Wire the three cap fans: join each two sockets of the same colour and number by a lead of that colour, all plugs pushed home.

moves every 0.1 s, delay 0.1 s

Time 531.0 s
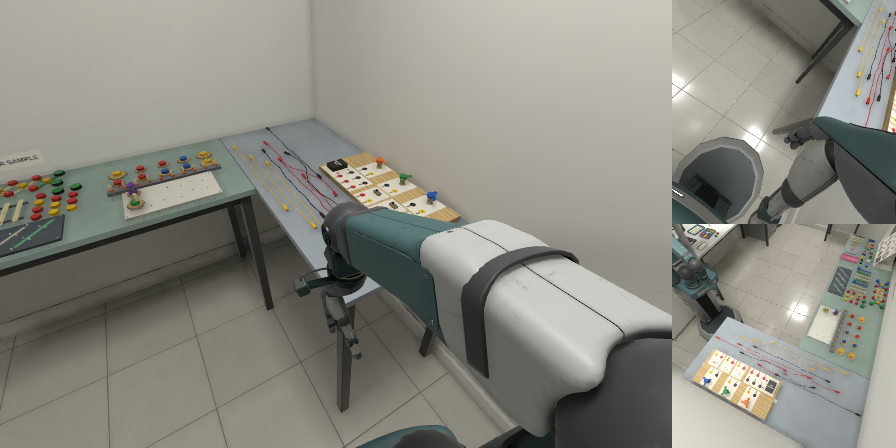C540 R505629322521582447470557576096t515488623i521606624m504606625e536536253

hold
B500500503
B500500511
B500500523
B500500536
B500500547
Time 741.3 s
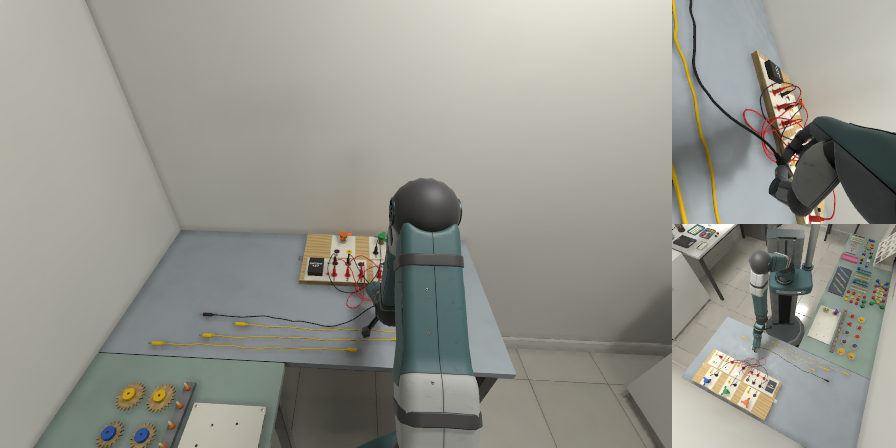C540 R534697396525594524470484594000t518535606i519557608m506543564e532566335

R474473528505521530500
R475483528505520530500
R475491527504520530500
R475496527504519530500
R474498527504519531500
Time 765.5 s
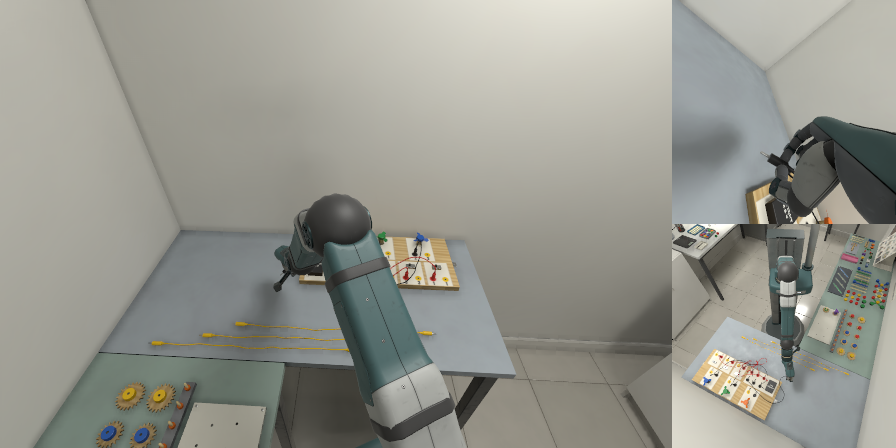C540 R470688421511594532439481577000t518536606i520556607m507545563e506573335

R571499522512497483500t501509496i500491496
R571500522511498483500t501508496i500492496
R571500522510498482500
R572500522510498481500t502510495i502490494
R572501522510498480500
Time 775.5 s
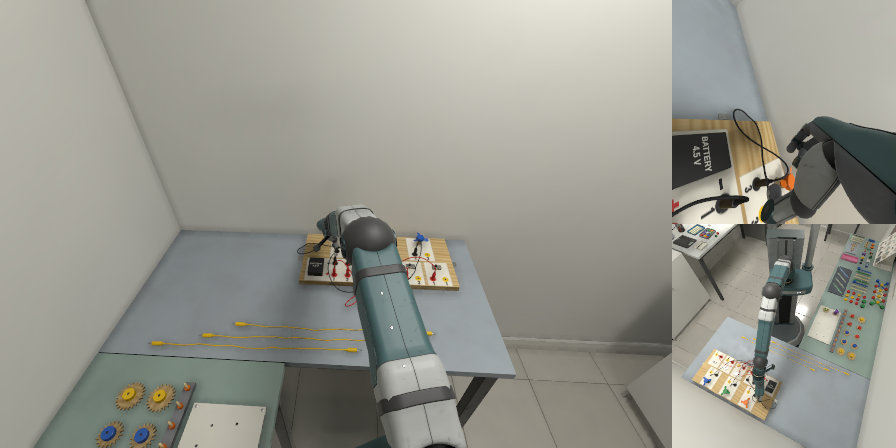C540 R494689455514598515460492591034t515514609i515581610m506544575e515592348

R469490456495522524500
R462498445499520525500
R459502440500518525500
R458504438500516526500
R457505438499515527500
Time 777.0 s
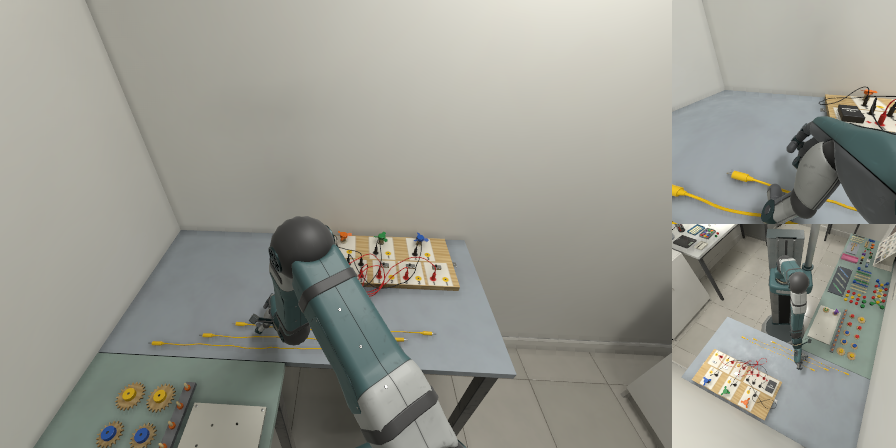C540 R442708384435576508512500599034t515514609i515581610m506544575e487585333

hold
hold
hold
hold
R495502501500499500500t502511497i502488497
R488504502
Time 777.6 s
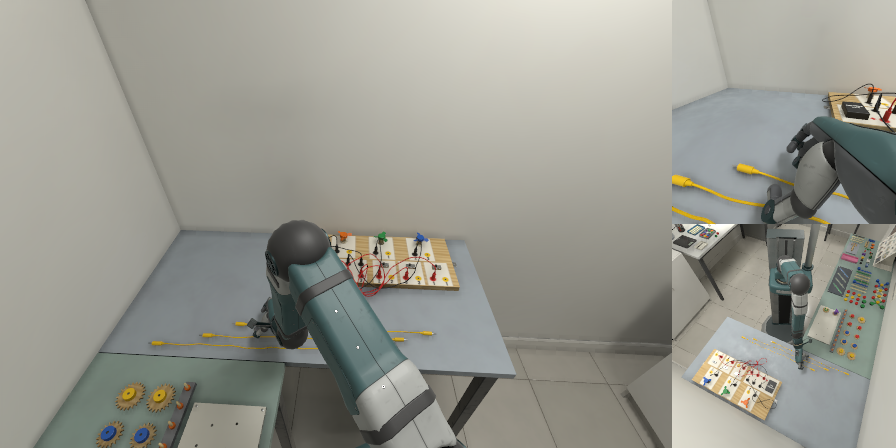C540 R441708383435576508512500599034t515514609i515580610m506544575e486585333

R480507504500497500500t502511497
R474509505500496500500t501509499i500495500
R473511505500496500500t501506500i501495500
R475511504500497500500t500500501i500499500
R483510503t500500498i502492497m500500498
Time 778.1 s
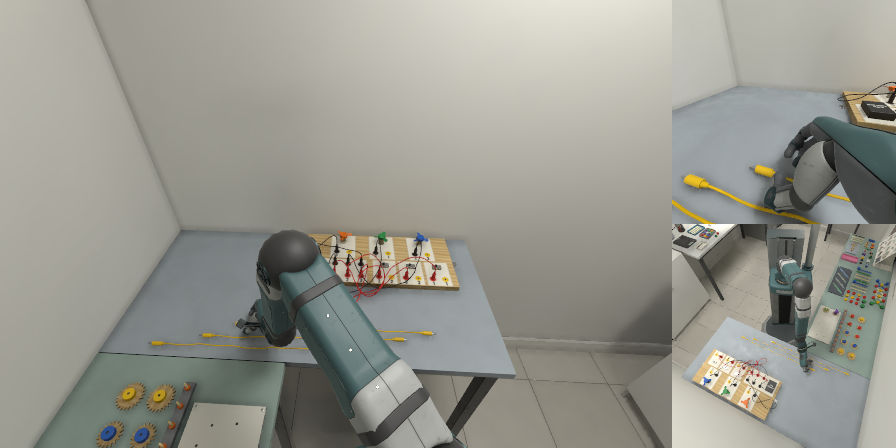C540 R429713385435576504506500600011t517529607i518566608m506544575e481592332

R491510501500499500500t500499500i500498500m501500500
R497510500t500504498i500494498m500500499
R499510501t502515494i502487494m500500498
R500509501t500501500i499502501m500500501
R501507500i499505503m500500501
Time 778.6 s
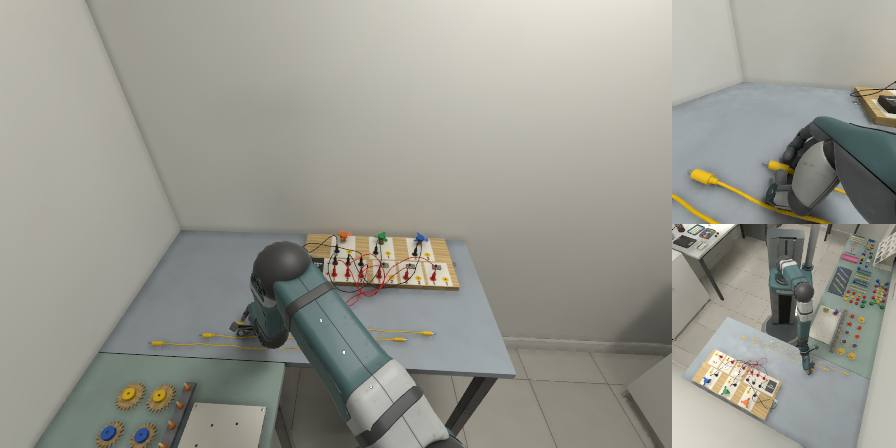C540 R426718386435576503505500600002t518534604i519558604m506544572e479597333

Rt499495502i498507503
R500502500i499504502m500500501
R500502500500500500500i499504502
Rt499497502
Rt499503501i500497501
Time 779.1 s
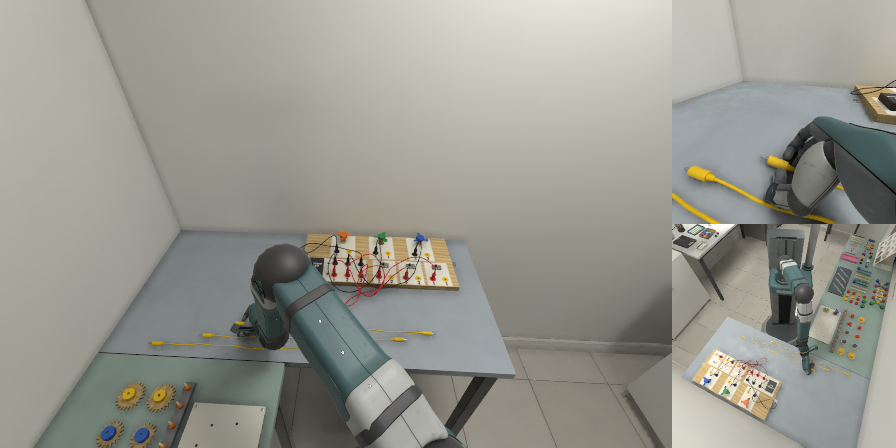C540 R426719386434575503505500600008t518530606i518563607m506544574e479598333

hold
Rt500504500i501496500
Rt500504500i501495500
Ri500495500
Rt499501500
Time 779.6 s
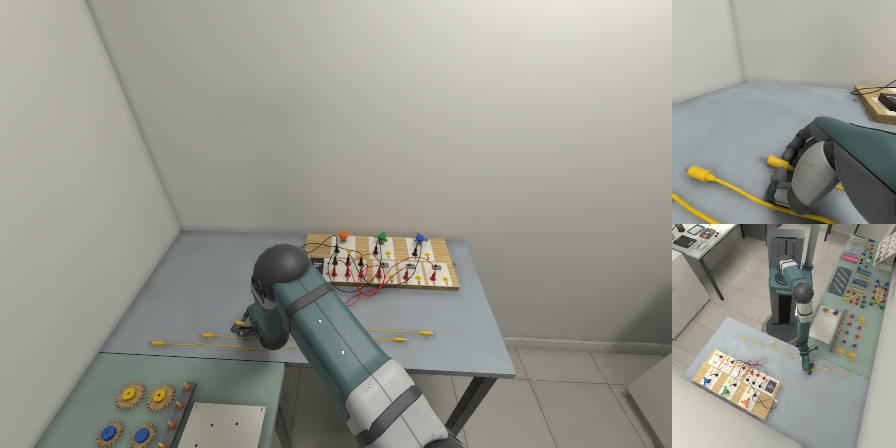C540 R426719386434575503505500600002t519534606i519558608m506543574e479598333

Rt499499499i500499499m500500499
Rt499500499i500499499m500500498
R500503499m500500497
hold
hold
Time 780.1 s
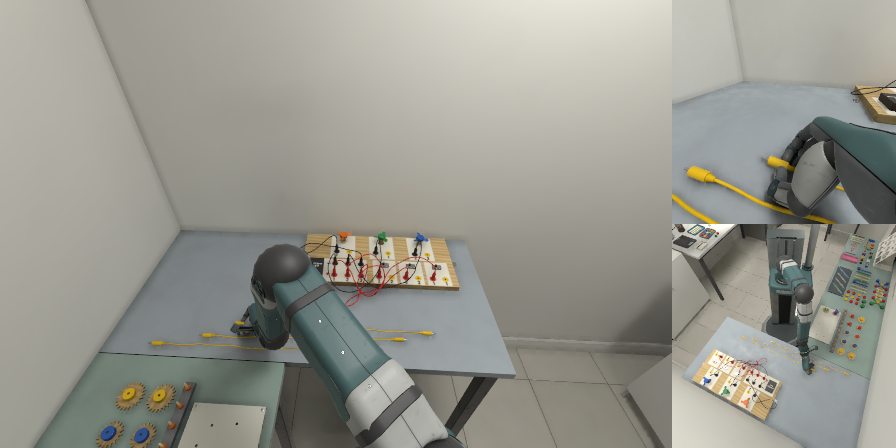C540 R426719386434575503505500600002t518534606i519557607m507544572e479598333

R500502499500497496500
R500501499500494491500
R500501500500490486500
R500501500500488483500
R500501500501488485500
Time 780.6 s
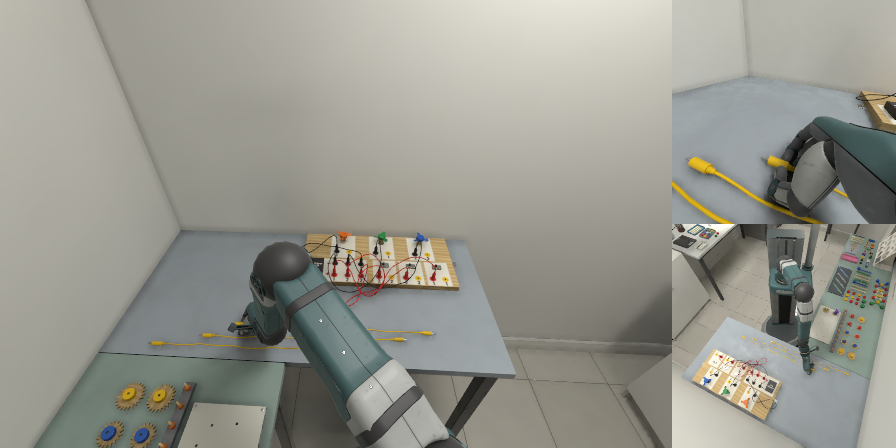C540 R426719386446584498495499600002t519534606i519557607m507543571e479595333

R500501500501491489500
R500501500500495494500
hold
hold
Rt499502500i500498500m500500499
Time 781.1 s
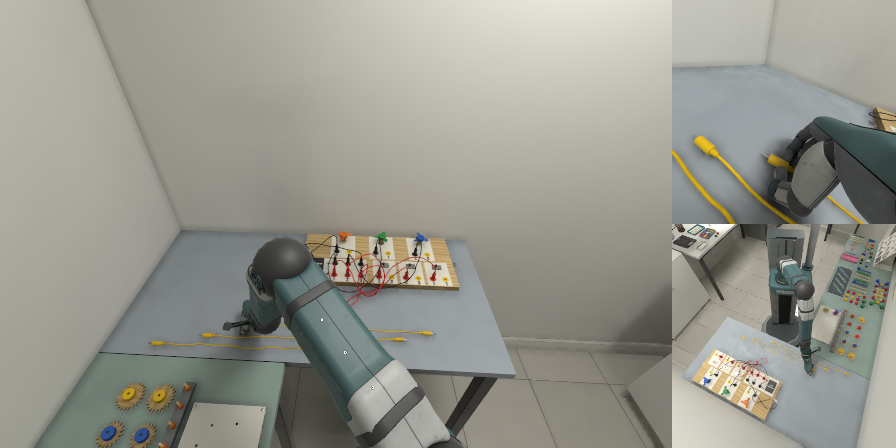C540 R426719386458591493484500599002t518534606i519557607m507543571e480593332

Rt500505498i501495498m500500498
Rt500509496i501491496m500500497
R501499499t501510495i502491495m500500497
R501490499t501510495i502491495m500500497
R503478500501500500500t501509496i502492496m500500497
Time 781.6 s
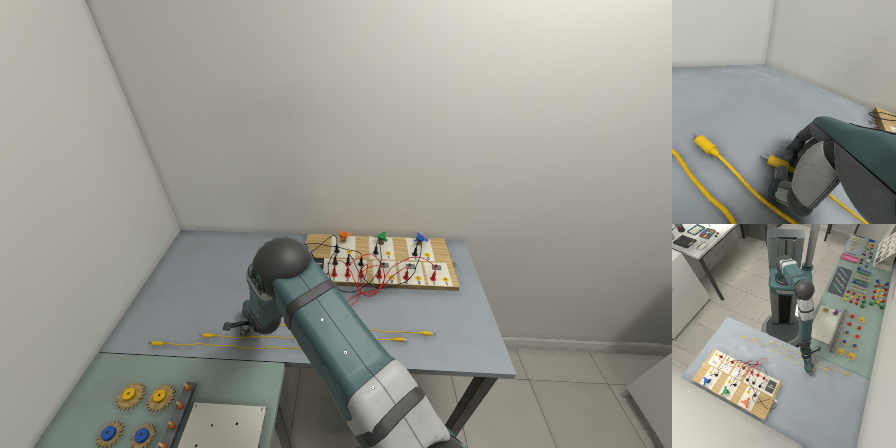C540 R427718385458591493484500599000t518535605i519556607m507544568e480592332

R515468502503498498500t500505498i500495498m500500497
R531464503505497495500t500504499i500496499m500500497
R547465504507497492500t501505498i500495498
R557469505509496490500t501506497i501494497m500501498
R561472506509496489500t501507496i501493496
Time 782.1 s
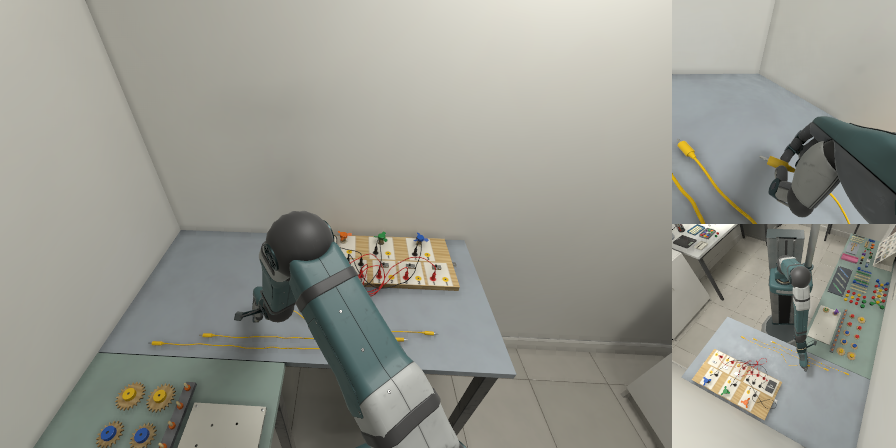C540 R445701388467595501479492597000t518535606i519556608m507544564e491574329

R562474506509497488500t501508496i501492496m500501499
R565477507508497488500t502509496i502491495
R567480507508498487500t502510495
R569485507508498486500
R571491507508498485500t501510495
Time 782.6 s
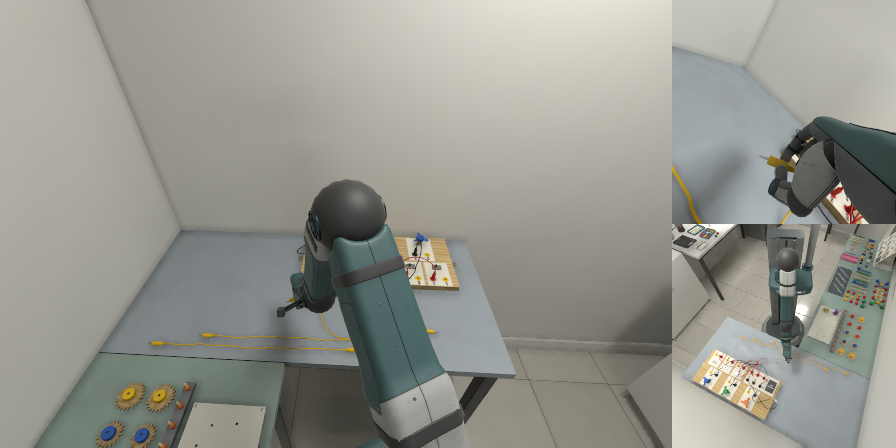C540 R479690391488598515472482594000t518535606i519556608m507545563e508561327

R572495508507499484500i501491494
R574498509507499483500
R574499508506499482500
R574499508505500482500
R574499508504500482500
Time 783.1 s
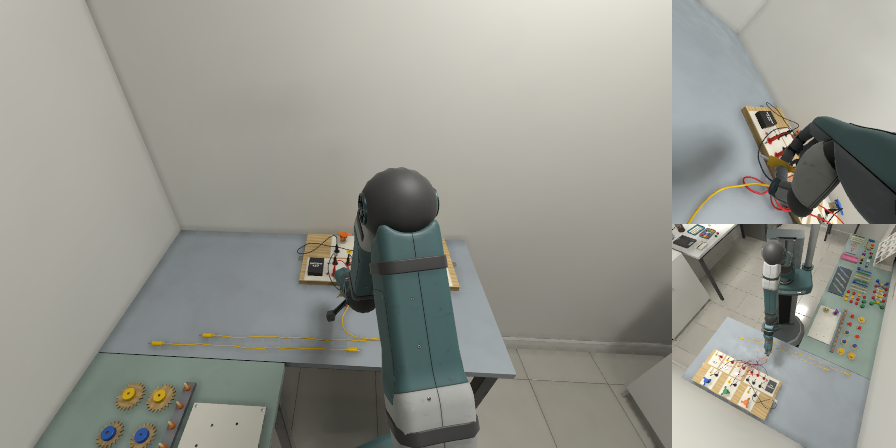C540 R516688395517595527464481591000t518535606i519556607m507545563e524559328

R575500509503500482500
R575500509502500481500
R575500508501500481500
R575500508500500481500
R572500511500500481500
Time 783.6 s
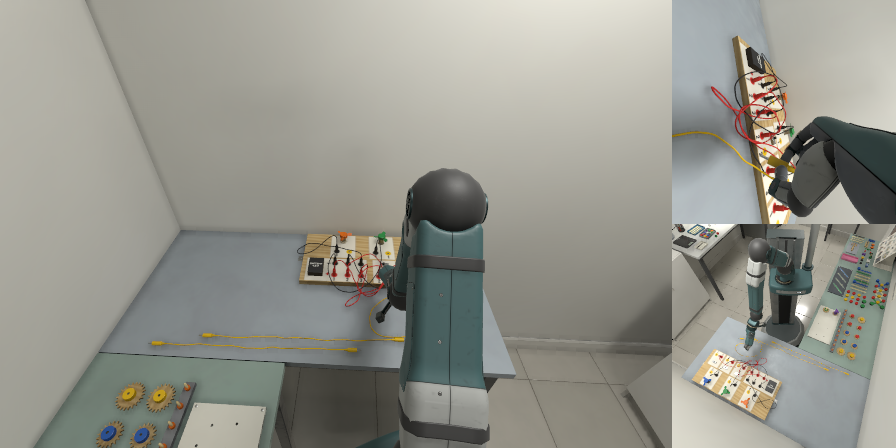C540 R554687400546583530459491591000t518535606i519556607m507545563e540561330

R555502523500497483500
R532505537499494486500
R502506546499492492500
R479507549500492497500
R467507550500492499500
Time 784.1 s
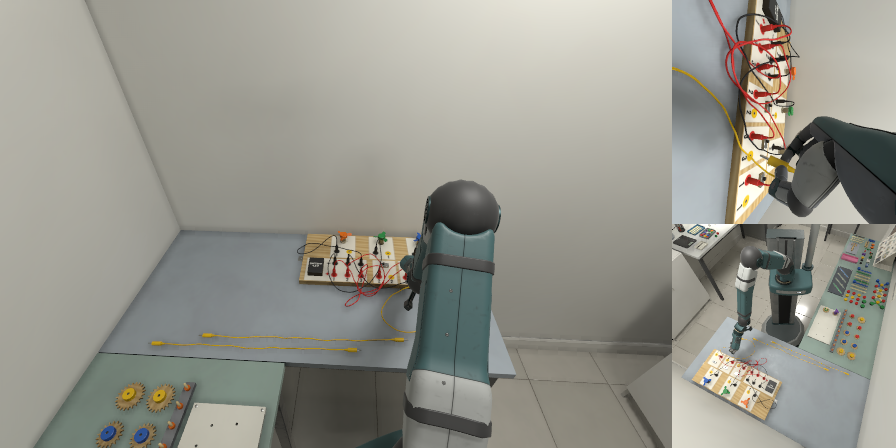C540 R565689418558573535449500586000t518535606i519556607m507545563e544570336

R466510547500492500500
R473517535501494500500
R482525522
R490527510
R495524503t502508496i502492496
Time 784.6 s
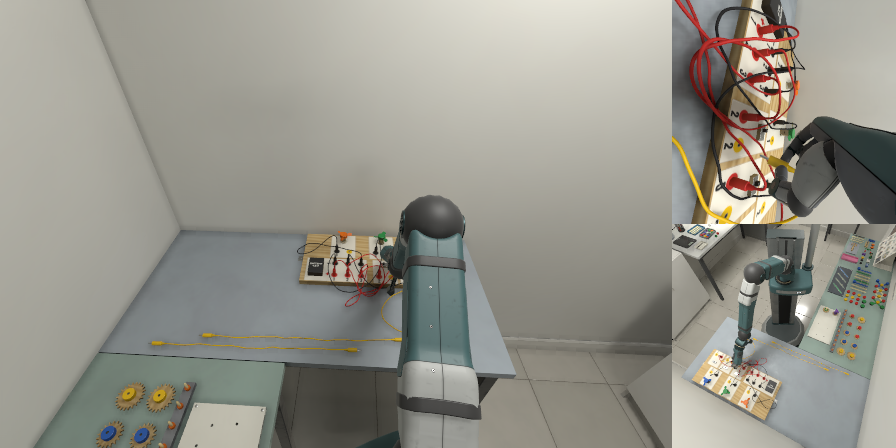C540 R555699434556573540442500581000t518535606i519556607m507545563e539583345

R497514500500500500500t501505498i501495498
Rt501504498i501496498
Rt499505498i500495498
R499500500500500500500t500505498
hold
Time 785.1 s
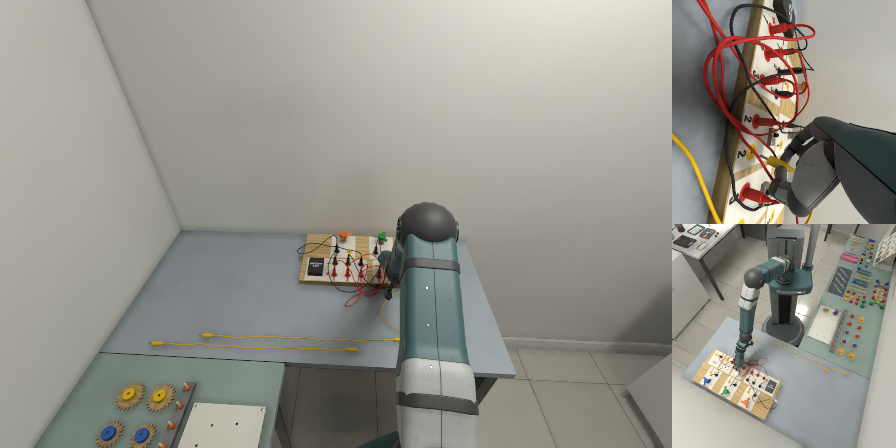C540 R554702434555573540442500581001t518535606i519556608m507545563e539586346

R500500500
hold
hold
hold
hold
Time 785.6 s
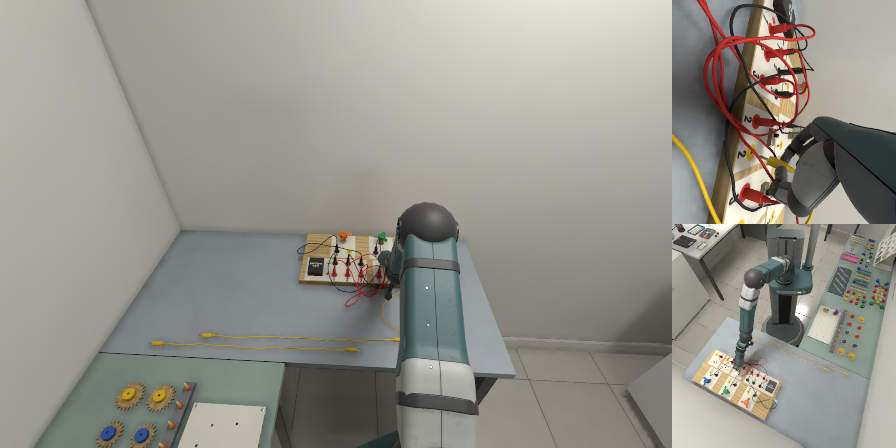C540 R554702434555573540442500581001t518535606i519556608m507545563e539586346

R502504500500503504500
R503507501500506507500
R502508501500505506500
R500506500
R499505500
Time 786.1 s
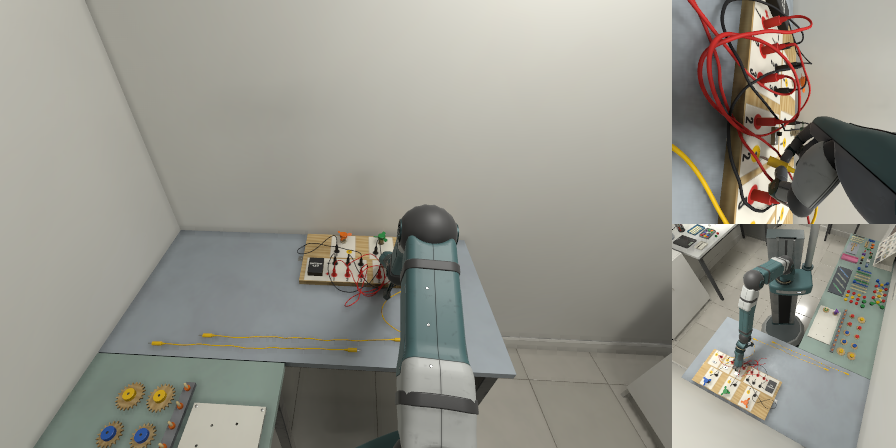C540 R555705434552577536447496585001t518535606i519556608m507545563e540588347

R499505500
R499504499
R498504498t501506498i501494497
R497504498t501507497i501493496
R497504498501499499500t502508497i502492496
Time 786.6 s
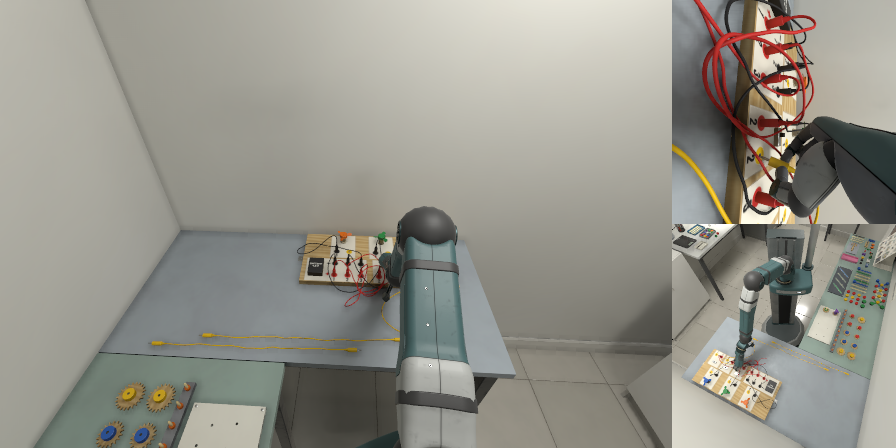C540 R554706434552577537447496584001t517535606i519556608m507545563e539589348

R496502497502497497500t502509496i502491495
R494501495504496496500t502510495i502490494
R493502494504496496500t502511495i501489494
R494501495504496496500t502510496i502491495
R497502497t502511495i502489494
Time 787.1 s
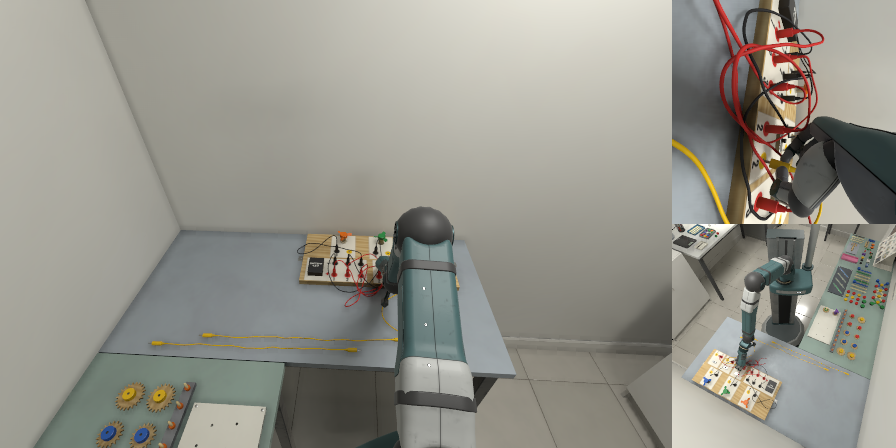C540 R551706433554571544442494581000t517535606i518556609m507545563e538589348

R499503500t502512494i502489493
R500503501500500500500i502488493
hold
hold
hold
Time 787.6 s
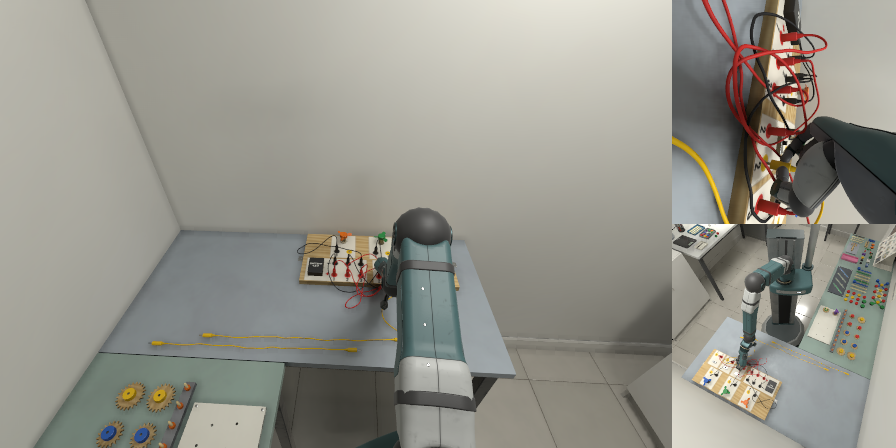C540 R551707433555571545441494581000t516535606i518556609m507545563e538590348

hold
R500501500
R500501499
R500502499
R500504500
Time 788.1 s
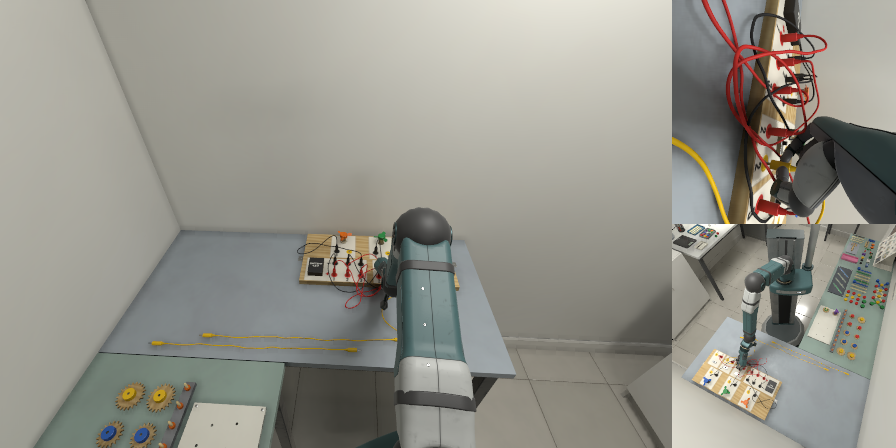C540 R551707432555570545441494581000t516535606i518556609m507545563e538590348

R500504500
R500504500
hold
hold
hold
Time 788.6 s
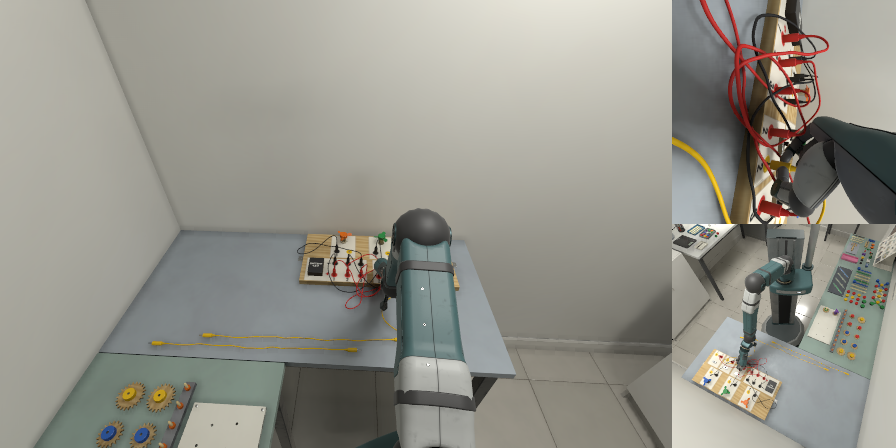C540 R551708433555571545441494581000t516535606i518556609m507545563e538591349

hold
R501502500t503514492i503486490
Rt505522486i505479484m500500501
Rt505527481i506475479
R501504499t506527480i506474478
R501507500
R501510500t506527480m500500499
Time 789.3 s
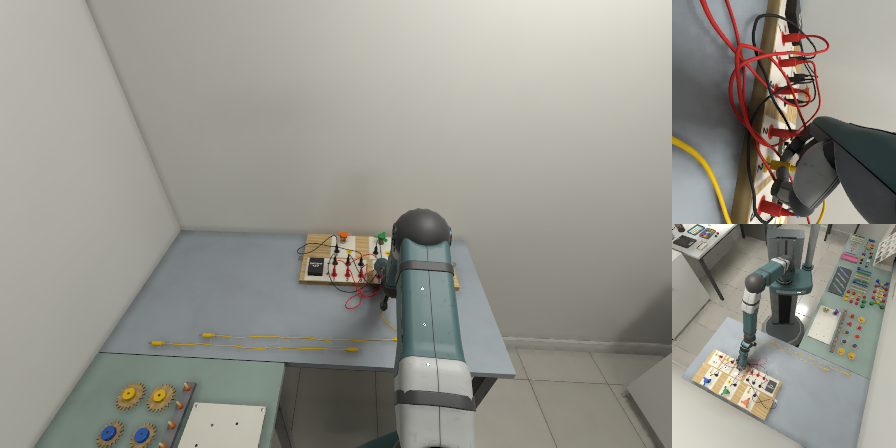C540 R551708433555570545441494581000t516536606i518557609m507545564e538591349

R501512499
R501514500
R501513500
R501512500
hold
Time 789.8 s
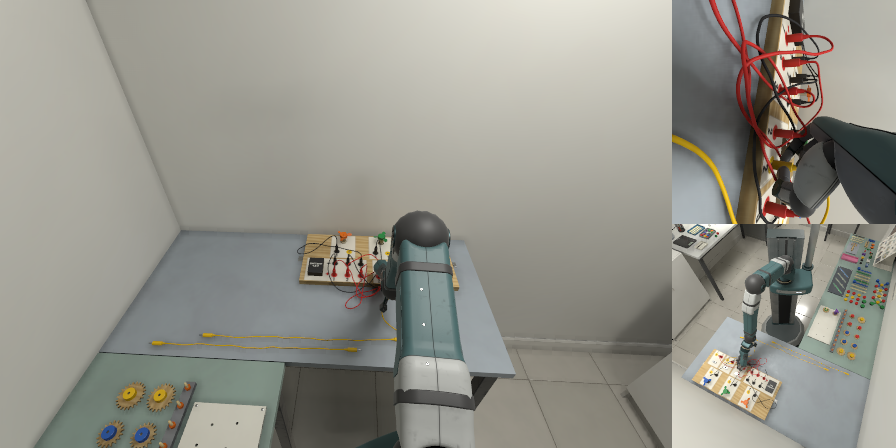C540 R551710433554570546441493581000t515536606i518557609m507545563e538593350

hold
hold
R502504501
R502499501
R501498501
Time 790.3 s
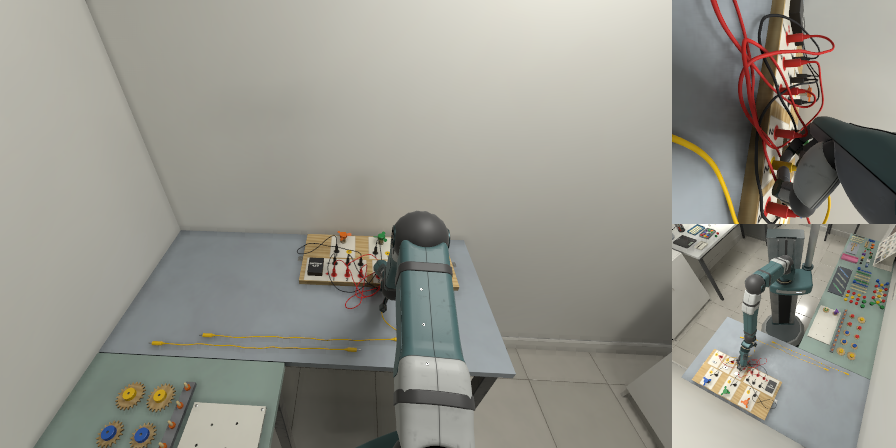C540 R551710432554571545441494581000t515536606i518557609m507545563e538592349

Rt507528480i507473477
hold
hold
R501502501
R501504501t504519489i504482486m500500503
Rt501498500i500504498m500499506
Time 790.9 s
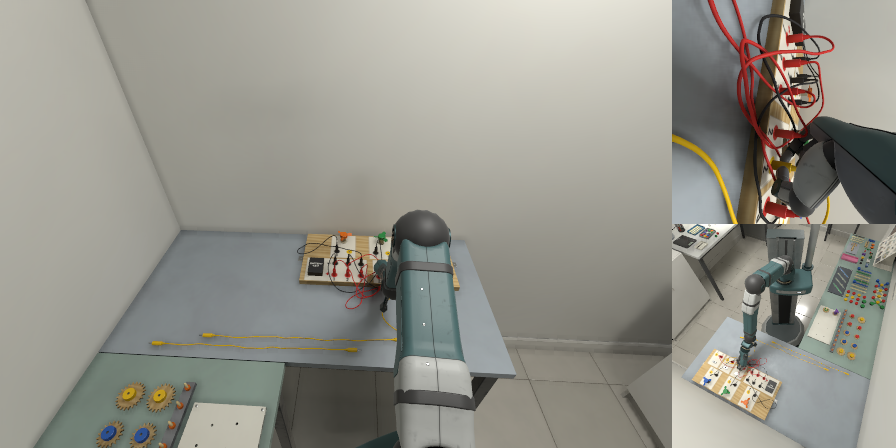C540 R551709432555570545441494581000t515536607i518556610m507545563e538592349

R501503501t498480503i497522501m500497509
R501502501t499478504i496526501m500499508
R500498500t500478502i496525501m500500506
R495490495500499500500t501484499i498516499
R489483490500499501500t502489498i499509499m499501503
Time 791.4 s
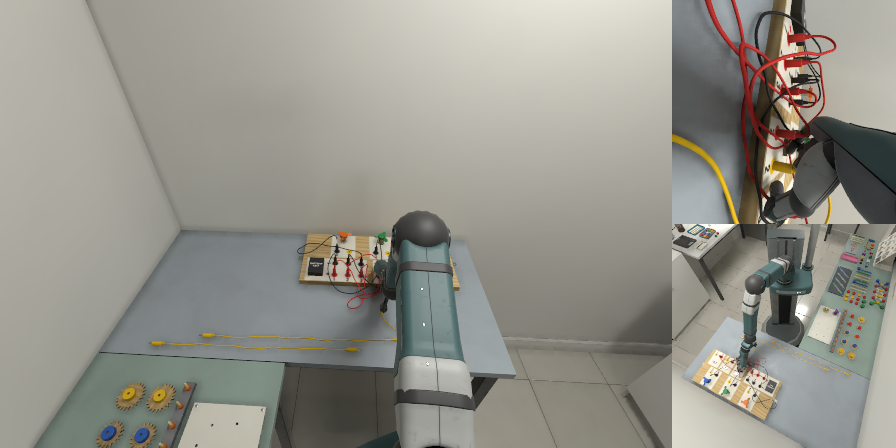C540 R551709432555571545441494581034t514514610i515583610m507543573e538590348

R488477487498502506500t500498499i500498500
R492473487495507512500t500505501i501493501
R500473489493514519500
R506474491491519524500m500500499
R509475492491523525500t500502500
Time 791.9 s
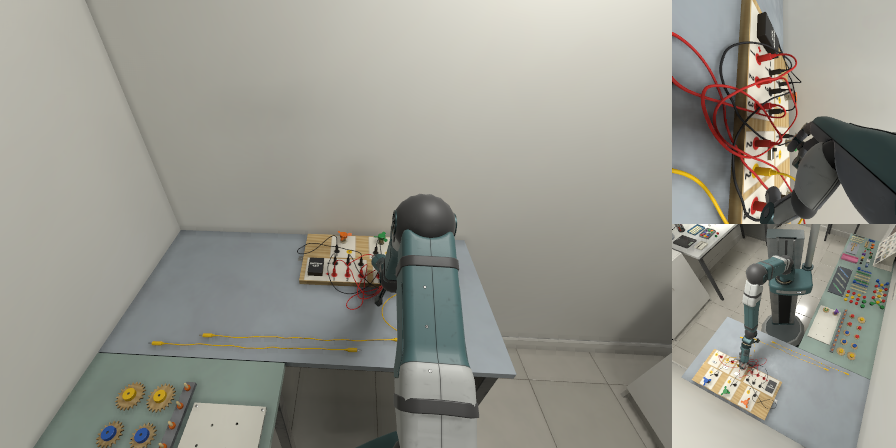C540 R547697425544584533454489588036t515512610i515581610m506544575e537575341

R510476490491524525500i500499500
R514478485491525523500
R518481477491523519500
R526488460493516510500
R534497445495508501500
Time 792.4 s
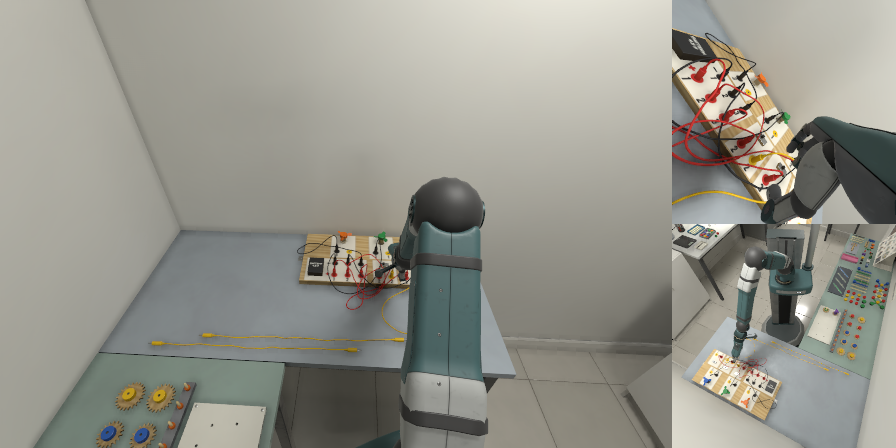C540 R553687415515599506497494600034t515513610i515580611m506544574e541563331

R537505438496503495500
R537511439497502493500
R534519446497503494500
R530526453498504496500
R523528464499504498500
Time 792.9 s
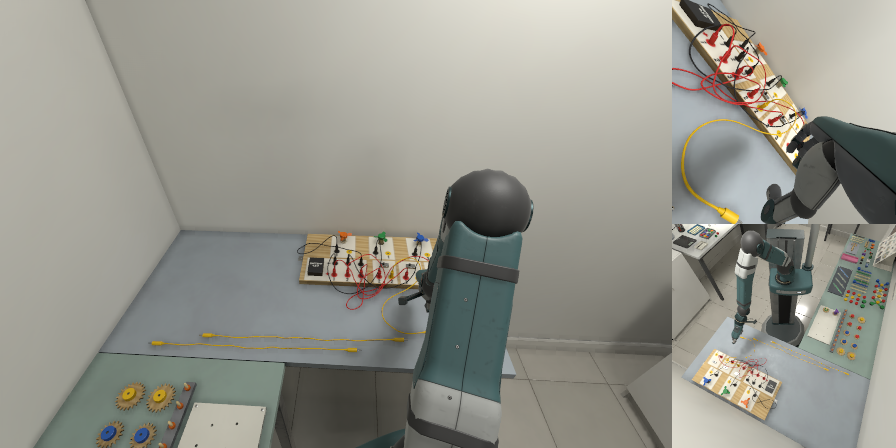C540 R570692386522597500505499600034t515513610i515580611m506544574e551559325

R516523476499504499500
R509513488
R504505495
hold
hold
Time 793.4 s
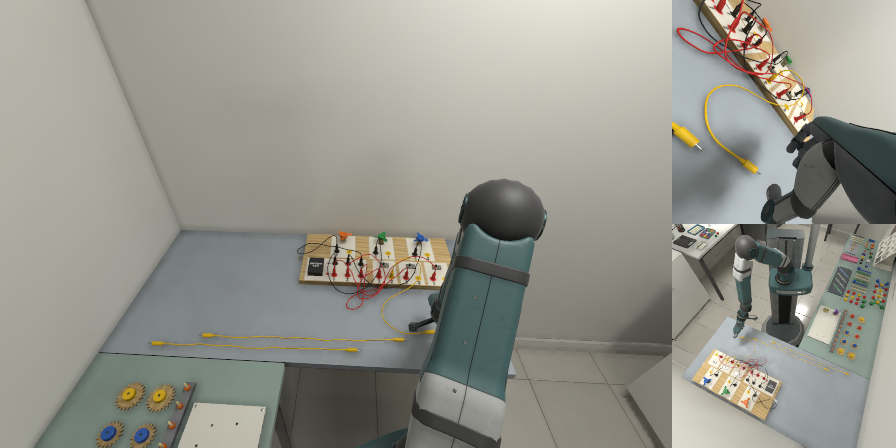C540 R576700377524597498509500600034t515513610i515580611m506544574e555563327

R500504501500498499500t501505497i501494497
R499508502500496497500t502511497i502488497
R497513503500493495500
R495515504500491493500t501509499
R494518504500490493500t501508499i501495500
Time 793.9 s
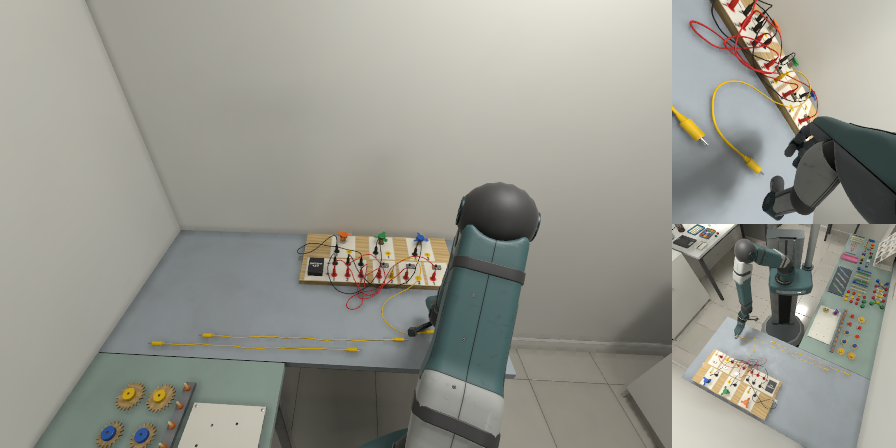C540 R575704378530595500500500600018t517524607i517569608m506544574e555567331

R495519504500491493500t500503499i500498499
R496519502500494495500t500504497i502489495m500500498
R498519501500497498500t500499500i500497500m500500501
R499518501t500501501m500500501
R499517500t500505499i500496500m501500500
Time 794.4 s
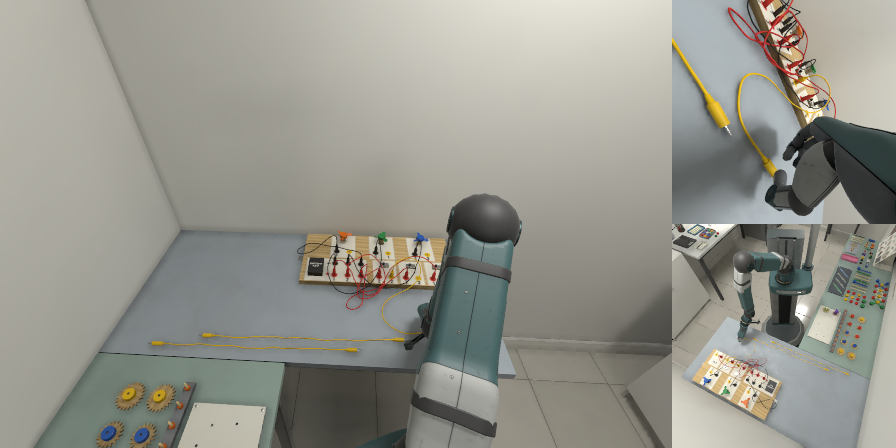C540 R574714379536593503491500600010t517528606i518563607m506543574e556577337

R499515500t502516494i503486493m500500497
R500511500t500500501i499502500m500500501
R500506500t500495502m500500501
Rt500494502i498508503m500500502
R500502500i499505503
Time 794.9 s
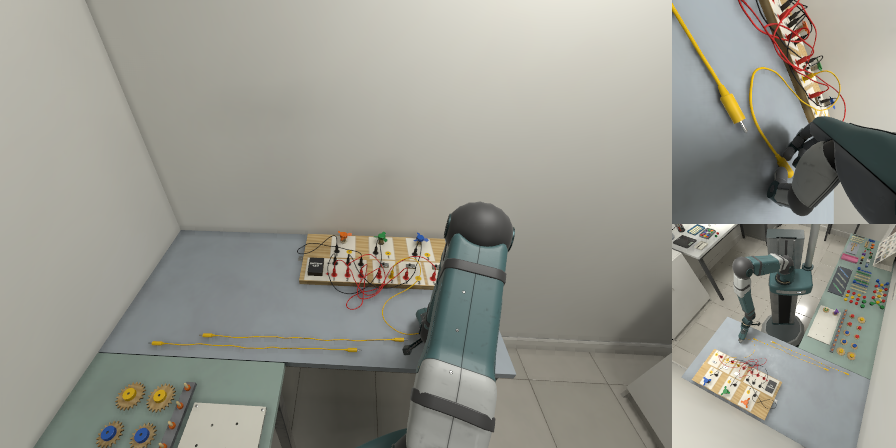C540 R573719380536593503491500600007t517531605i518563606m506543574e557581340

Rt500496502i499504503
Rt501502501i500498502
Rt500503501i500497502
Rt500504500i500496501
Rt500504500i500496501
Ri500496501
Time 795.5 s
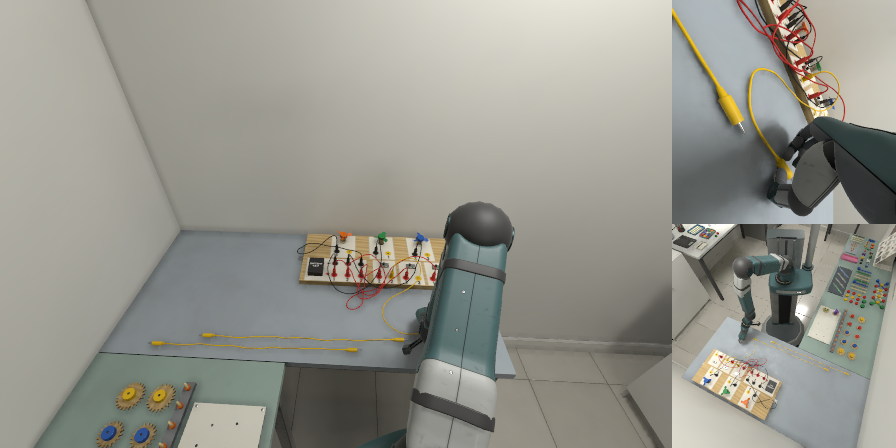C540 R573718380536593504491500600004t517533606i518560607m506543574e557581340

Ri500496501
Rt500497500i500498501
Rt501501499i501498499m500500499
Rt501506497i501495497m500500497
Rt502510495i502492495
